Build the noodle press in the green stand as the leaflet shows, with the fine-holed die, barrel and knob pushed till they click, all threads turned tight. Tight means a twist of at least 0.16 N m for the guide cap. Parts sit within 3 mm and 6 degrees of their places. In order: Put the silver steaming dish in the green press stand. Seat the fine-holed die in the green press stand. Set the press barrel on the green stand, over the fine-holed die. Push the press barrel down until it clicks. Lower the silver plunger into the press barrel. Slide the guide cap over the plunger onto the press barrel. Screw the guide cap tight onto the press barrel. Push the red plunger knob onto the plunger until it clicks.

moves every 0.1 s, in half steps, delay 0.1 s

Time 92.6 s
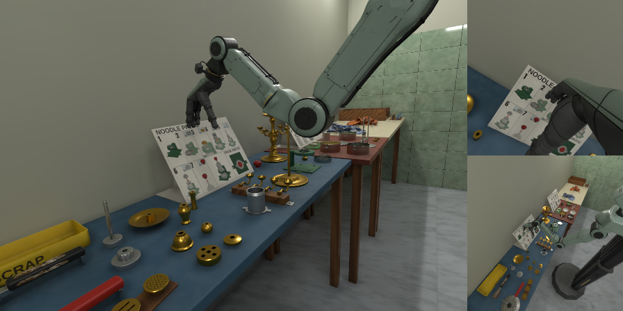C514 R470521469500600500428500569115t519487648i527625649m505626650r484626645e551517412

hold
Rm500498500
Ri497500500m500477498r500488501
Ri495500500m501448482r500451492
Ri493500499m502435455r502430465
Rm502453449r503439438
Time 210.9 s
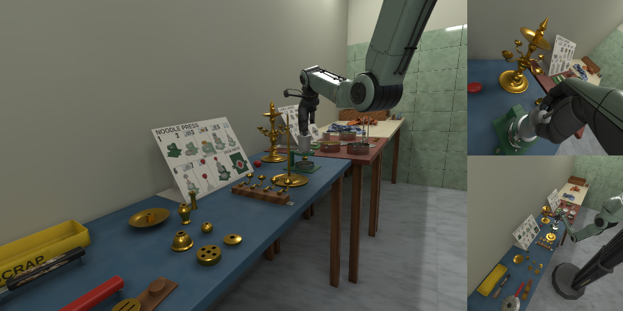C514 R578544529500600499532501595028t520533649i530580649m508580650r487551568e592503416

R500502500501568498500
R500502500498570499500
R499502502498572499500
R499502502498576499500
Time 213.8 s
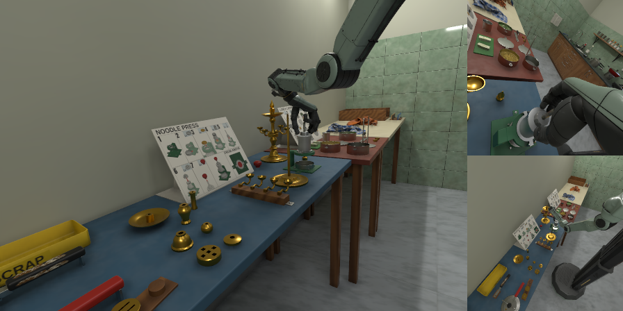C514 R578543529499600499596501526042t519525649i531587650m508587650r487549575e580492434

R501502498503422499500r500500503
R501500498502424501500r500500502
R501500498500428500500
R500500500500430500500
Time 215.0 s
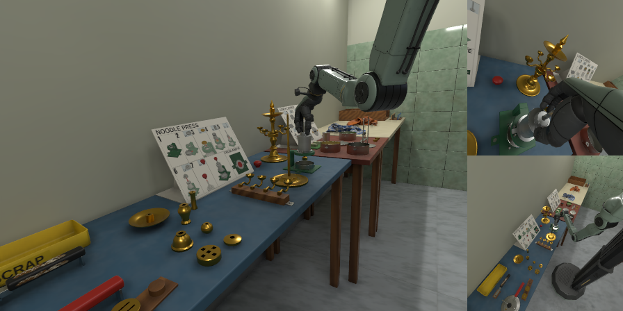C514 R578543528501600500472500596043t519525649i531586650m508587650r487548580e598503417

R499500502499436502500
R500500500499436502500
R502500501499434502500
R502500501498430499500
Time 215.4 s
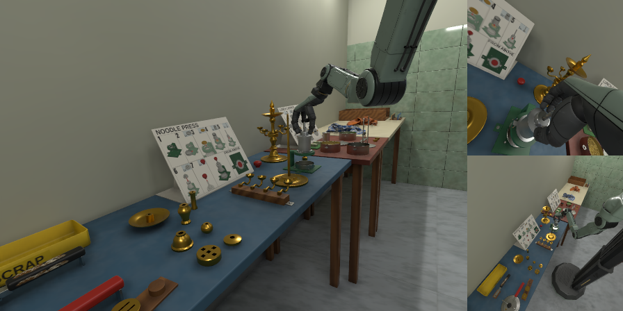C514 R578543529501600501430500571043t519525649i531586650m508587650r487548580e602499427

R500500500498426499500
R500500500497424501500
R500498500497424501500
R502498501500432500500
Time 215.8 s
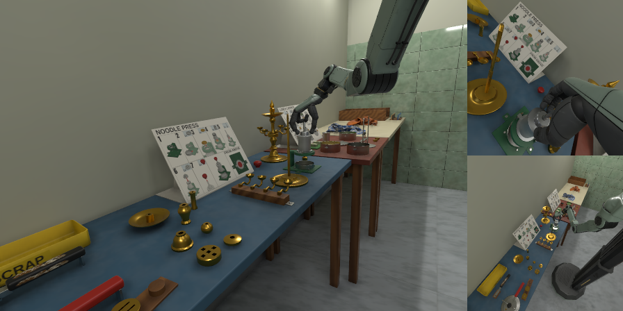C514 R578544529501600501402501522043t519525649i531586650m508587650r487548580e604488443

R500498500500442500500
R500498500498446499500
R499498502498448499500
R499502502498462499500
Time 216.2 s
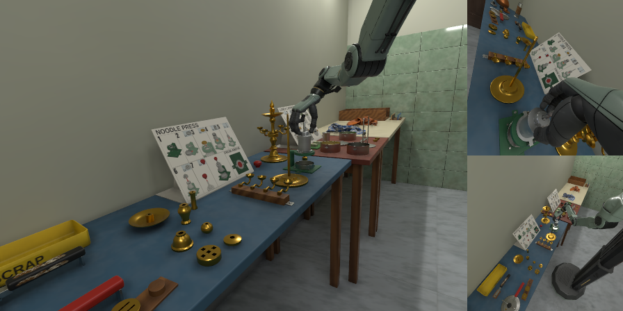C514 R578543529501600502403501477043t519525649i531586650m508587650r487548580e603474457

R500506500500480500500
R501506498500492500500
hold
R500500500500500500500
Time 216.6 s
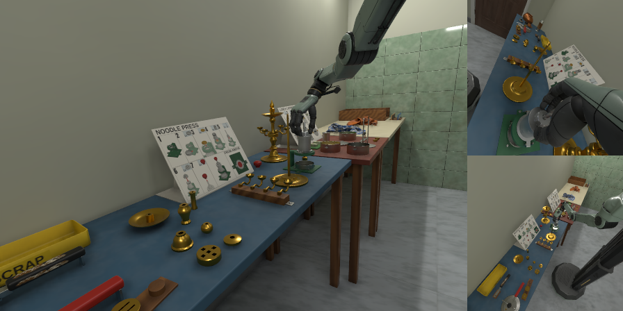C514 R578544529500600501407501463043t519525649i531586650m508587650r487548580e603469460

R500500500
Rt500502500m500499500
Rt500505500i500496500m500495500
Rt500506500
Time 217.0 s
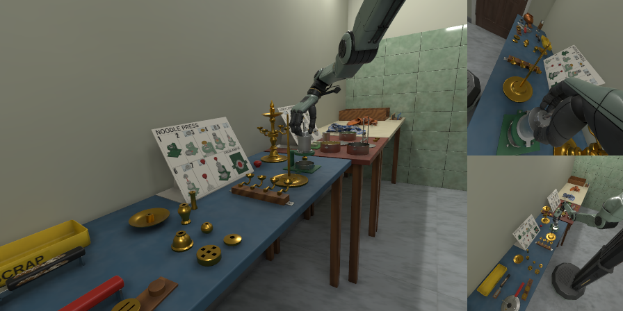C514 R578545529500600501407501463041t519526649i531586650m508587650r487548580e603469460

Rt500505500i500496500m500495500
Rt500505500i500495500m500495500
Rt500501500m500495500
R498502499i500495500m500499500
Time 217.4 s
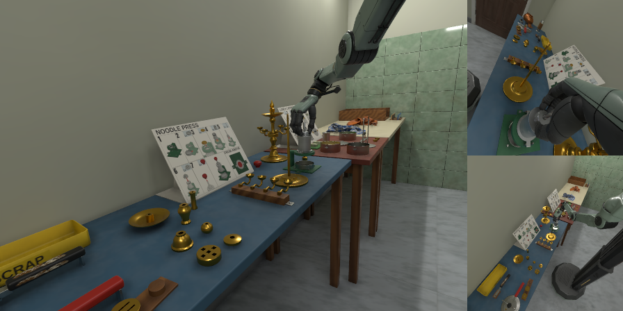C514 R578544529500600501407501463031t519531649i531580650m508581650r487548580e603469460

R500508500t501507498i499498499m500497498
R500512500t502518495i499495498m500493497r500501497
R500514500t502527492i498490497m499489496r500500496
R500512500t502527492i498488497m499488496
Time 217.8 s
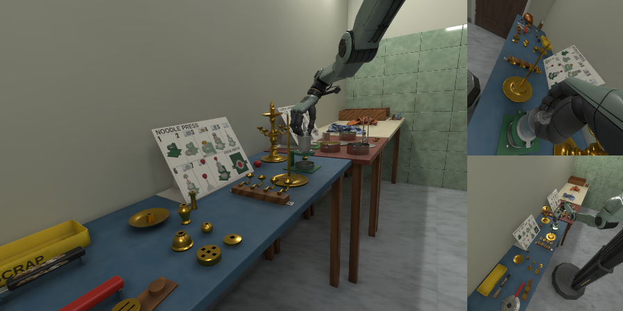C514 R578545529500600501407501463028t520532648i531580649m508580649r487549578e603468461

Rr500500497
Rt502525492r500500497
R500510500500516500500r500500497
R500510500500538500500r500501497
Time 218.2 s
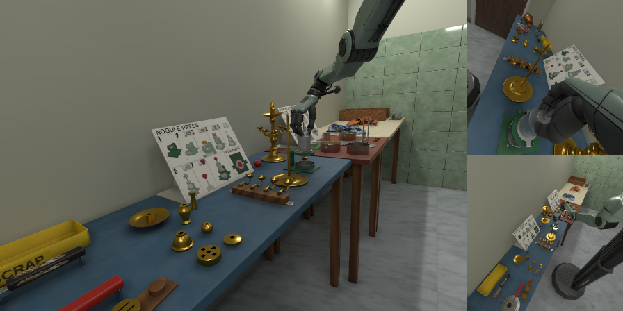C514 R578545529500600501407501464027t519533648i531579649m508579649r487548574e603471459

R498510499501550498500r500501497
R498510499501554498500
R498510499500554500500r500501497
R498510499500554500500
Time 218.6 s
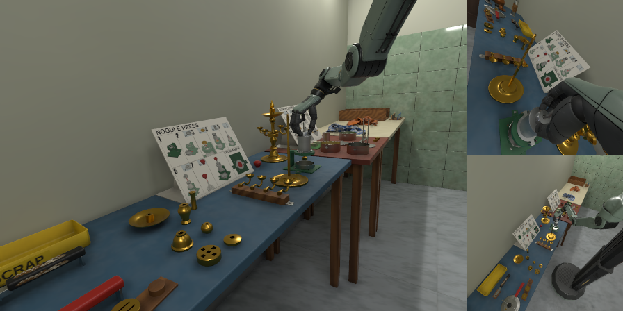C514 R578545529500600501400500501027t519534648i531579649m508579649r487549571e604485446

R498510499501554498500
R498510499501554498500r500501498
R498512499500554500500
R498512499500554500500
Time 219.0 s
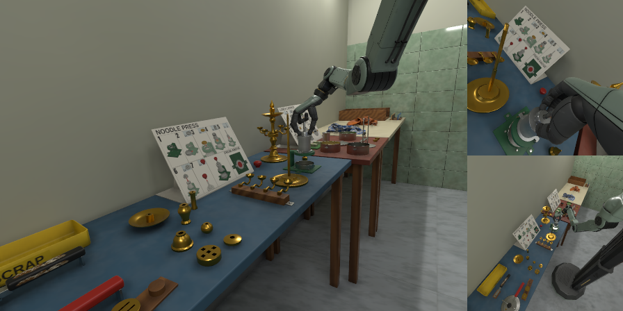C514 R578545529501600501409500541026t519534648i531579649m508579649r487551568e603495434

R498510499500554500500
R498512499500554500500
R498512499498554499500
R498510499498554499500
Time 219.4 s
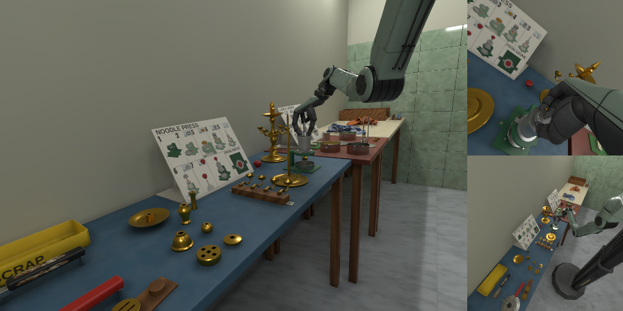C514 R578545529500600500433500574026t518534648i531579649m508579649r487551567e601500424

R498510499500554500500
R498512499501554498500
R500512500498554499500
R500512500498554499500
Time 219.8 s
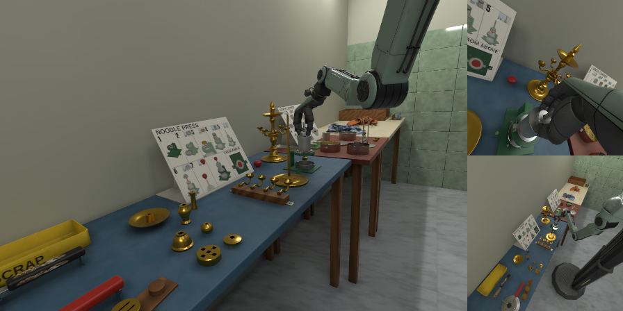C514 R578545528500600500468500595026t518534648i531579649m508579649r487551567e597504417

R500512500498554499500
R500512500498554499500
R500512500498554499500
R500512500498554499500
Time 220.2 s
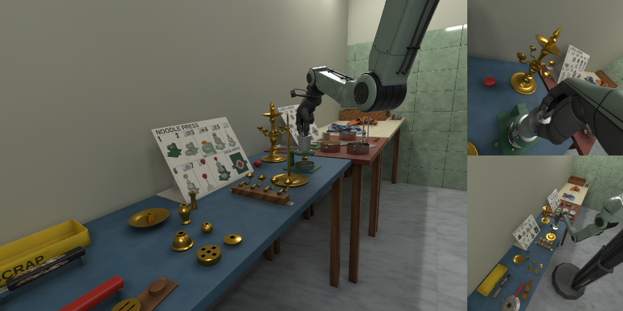C514 R578545529500600500508500600026t518534648i531579649m508579649r487551567e594504415

R500512500498554499500
R500512500498554499500
R500514500498554499500
R500512500498556499500
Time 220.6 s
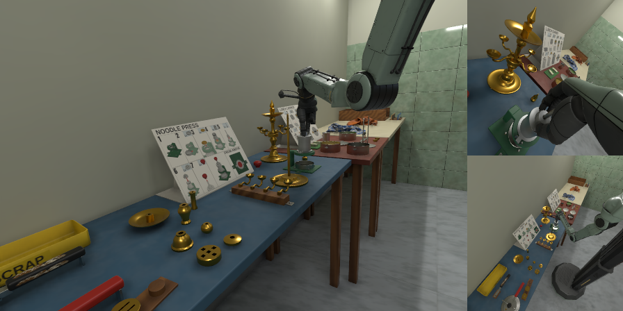C514 R578545529500600500547500588026t518534648i531579649m508579649r487551567e589502419

R500514500498556499500
R500514500498554499500
R500512500497554501500
R500512500497554501500
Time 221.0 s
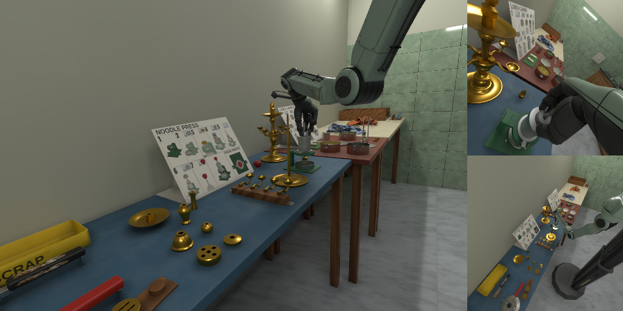C514 R578545529499600501579500561026t518534648i531579649m507579649r487551567e583497427

R500514500496554498500
R500512500497554501500
R501512498497554501500
R501512498497554501500t505525493i498489497r500501500
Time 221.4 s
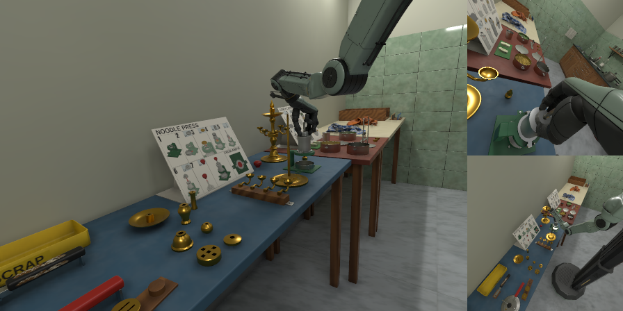C514 R578545529499600501597500525026t517533648i531578649m508579649r487551567e578489438

R501512498497554501500
R501512498497554501500
R501512498497556501500t508525492
R499502502500490500500
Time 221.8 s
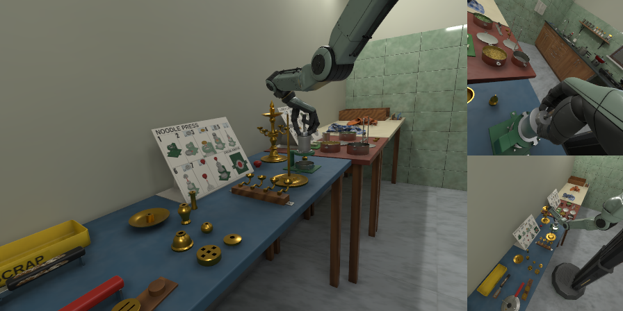C514 R578545530500600501599500485026t514534648i531577649m508580649r487552567e575476451

Rt511525492
Rt506525492i499490497
hold
Rt501524493
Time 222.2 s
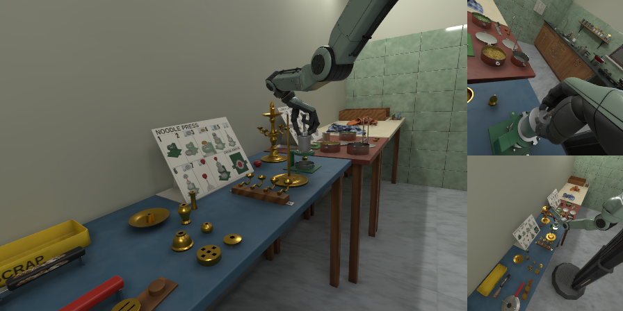C514 R578545529500600501600500495026t519534648i530579650m507579649r487552567e576482446

R500502504500504500500
R500504504500524500500
R500508504500544500500
R500508504499550502500
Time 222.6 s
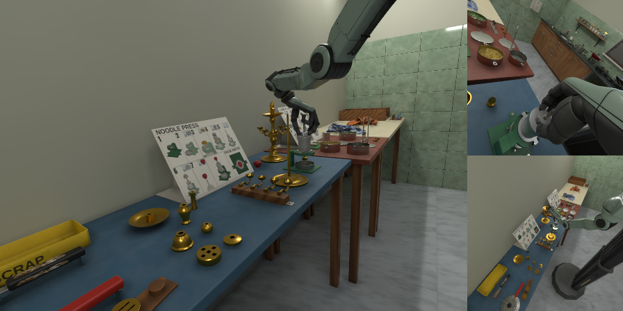C514 R578545530500600501598500482026t515534648i531578649m508580649r487552567e574474452

R500508500499536502500
Rt511524493i499492498
hold
hold
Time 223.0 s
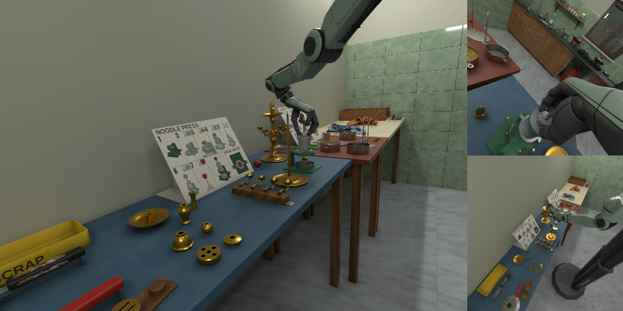C514 R578545530501600501593500463025t510534647i531576649m508581649r487552567e574467458

R500504500t508515497i499495499m499492498
R502500501t501502500i499499500m500498500
Rt499500500i500501500m500501500
R502498501t500499500
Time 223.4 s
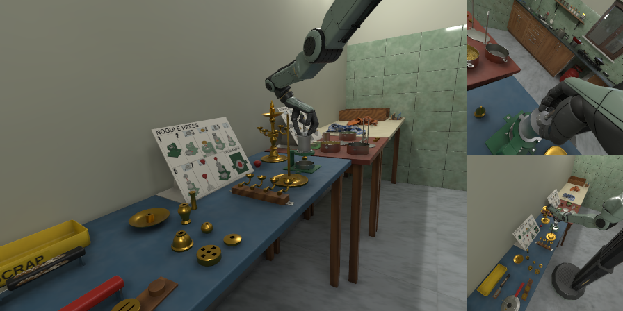C514 R578545530500600501593500463027t510533648i531576649m508581650r487552567e574467458

R500492500502492501500i500501500m500501500
R500482500502482501500t501500500i500501500m500501500
R500472500500474500500t500497500i500504500m500504500
R500464500500468500500t504492500i500507500m500507500r500498505
